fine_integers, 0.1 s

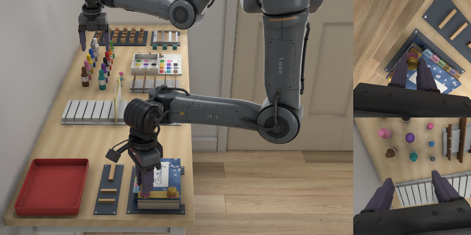R 541 -374 182, 0 0 -100, -100 0 0, 75. L 324 260 80, 0 0 -100, 47 -88 0, 22. Base. Camera 240 1187 872, 0 -84 -54, -100 -1 1
54054,-37433,18213,22156,-22220,-22,7539,32381,25994,7980,-30442,-7663,29,2223,0,0,0

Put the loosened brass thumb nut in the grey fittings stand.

54067,-37407,18215,22156,-22221,-22,7539,33581,26054,8081,-30937,-5318,26,0,0,-4,0
